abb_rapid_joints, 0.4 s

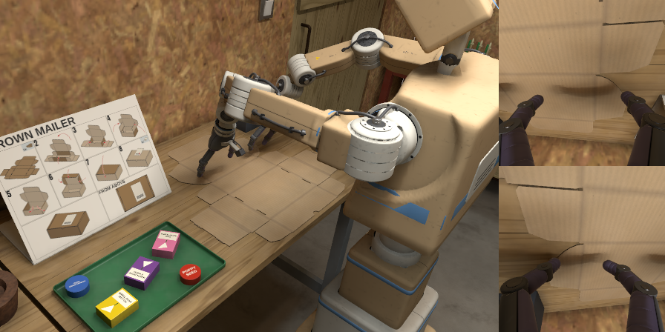R joints 93 1 -126 55 -44 10 62, 567 -109 848, 30 14 -94, -5 99 13, 59, tips 0 -38 146, 0 38 147. L joints 90 2 -112 52 -55 3 54, 562 101 863, 30 -13 -95, 3 99 -13, 110, tips 0 64 146, 0 -63 147. Torso joints 509. Base. Camera -232 952 1603, 52 -67 -54, -75 -65 8
T_ROB_R: MoveAbsJ [93.1,1.0,-126.0,54.9,-43.9,9.6,62.0], vmax, fine, tool0;
T_ROB_R: g_MoveTo 59.2;
T_ROB_R: Set_thumb [0.0,-38.3,145.9];
T_ROB_R: Set_index [0.0,37.6,146.6];
T_ROB_L: MoveAbsJ [90.3,1.8,-111.8,52.1,-55.2,3.0,54.2], vmax, fine, tool0;
T_ROB_L: g_MoveTo 110.0;
T_ROB_L: Set_thumb [0.0,63.8,146.3];
T_ROB_L: Set_index [0.0,-62.9,146.6];
Set_torso [508.6];
Set_base [0.0,0.0,0.0];

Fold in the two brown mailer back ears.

T_ROB_R: g_MoveTo 59.6;
T_ROB_R: Set_thumb [0.0,-38.5,146.0];
T_ROB_R: Set_index [0.0,37.9,146.6];
T_ROB_L: MoveAbsJ [88.7,1.2,-112.5,50.3,-53.6,2.6,53.1], vmax, fine, tool0;
T_ROB_L: g_MoveTo 109.8;
T_ROB_L: Set_index [0.0,-62.7,147.2];
